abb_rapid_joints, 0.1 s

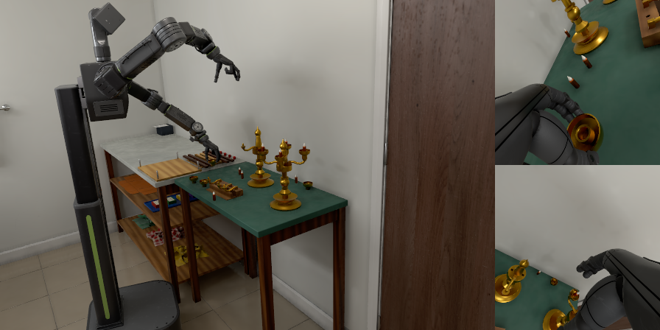R joints 127 32 -112 101 -94 68 -110, 560 -92 552, 0 0 -100, 100 0 0, 81, tips 13 -11 103, 20 89 104, 5 90 105, -8 34 56, -18 33 50. L joints 51 46 -92 58 123 -22 -53, 540 300 77, -5 -6 -100, -82 57 1, 42, tips 13 -12 104, 20 -67 105, 5 -66 105, -8 -34 49, -18 -34 44. Torso joints 930. Base. Camera 121 -1830 695, 27 92 -29, 95 -30 -6
T_ROB_R: MoveAbsJ [127.1,31.7,-112.5,100.6,-94.3,68.0,-110.3], vmax, fine, tool0;
T_ROB_R: g_MoveTo 80.6;
T_ROB_R: Set_thumb [12.6,-10.6,103.2];
T_ROB_R: Set_index [19.9,88.9,104.3];
T_ROB_R: Set_middle [5.2,89.6,105.3];
T_ROB_R: Set_ring [-8.3,34.0,55.9];
T_ROB_R: Set_little [-18.3,33.1,50.1];
T_ROB_L: MoveAbsJ [51.2,45.9,-91.8,58.5,123.2,-21.8,-52.9], vmax, fine, tool0;
T_ROB_L: g_MoveTo 42.1;
T_ROB_L: Set_thumb [12.5,-11.7,104.4];
T_ROB_L: Set_index [19.8,-66.9,105.2];
T_ROB_L: Set_middle [5.1,-66.0,105.0];
T_ROB_L: Set_ring [-8.4,-34.5,49.1];
T_ROB_L: Set_little [-17.9,-33.8,44.2];
Set_torso [929.6];
Set_base [0.0,0.0,0.0];

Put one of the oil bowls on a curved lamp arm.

T_ROB_R: Set_thumb [12.5,-10.3,103.3];
T_ROB_R: Set_index [19.9,89.0,104.3];
T_ROB_R: Set_middle [4.8,89.6,105.3];
T_ROB_R: Set_ring [-8.0,34.0,55.7];
T_ROB_R: Set_little [-18.2,33.2,50.1];
T_ROB_L: MoveAbsJ [64.1,44.4,-108.1,68.1,111.5,-15.9,-28.8], vmax, fine, tool0;
T_ROB_L: g_MoveTo 27.5;
T_ROB_L: Set_thumb [13.5,-27.1,101.5];
T_ROB_L: Set_index [19.0,-59.0,104.2];
T_ROB_L: Set_middle [5.1,-58.1,103.0];
T_ROB_L: Set_ring [-8.5,-34.6,49.0];
T_ROB_L: Set_little [-17.7,-34.2,43.9];
Set_base [0.2,-0.2,0.0];
